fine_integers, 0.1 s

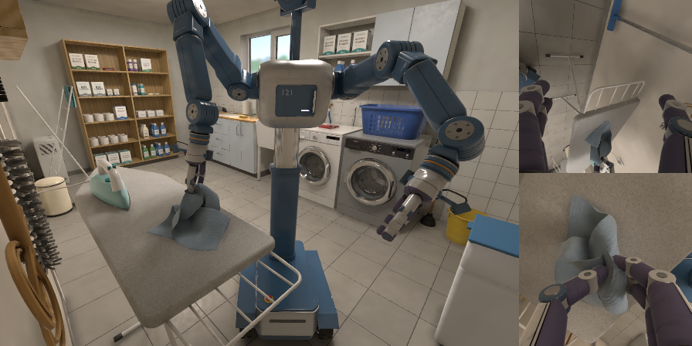R 477 -347 994, 10 -18 -98, -99 7 -12, 3, tips 0 -5 143, 12 14 148, -12 16 149. L 729 128 1011, 20 -57 -79, 75 -43 50, 126, tips 0 75 145, 12 -74 147, -12 -74 147. Camera 1152 -136 1296, -94 -1 -34, -1 100 0
47685,-34732,99390,20903,-22557,3194,311,0,-528,14288,1152,1368,14769,-1152,1619,14880,72911,12768,101142,22214,11255,-1087,12610,0,7514,14545,1151,-7406,14654,-1151,-7406,14654

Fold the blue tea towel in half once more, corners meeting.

46601,-35834,98364,19736,-24114,3800,0,0,-1,14051,1151,963,14646,-1152,938,14679,72962,12802,101173,22202,11253,-1084,12610,0,7515,14544,1151,-7409,14653,-1151,-7409,14653
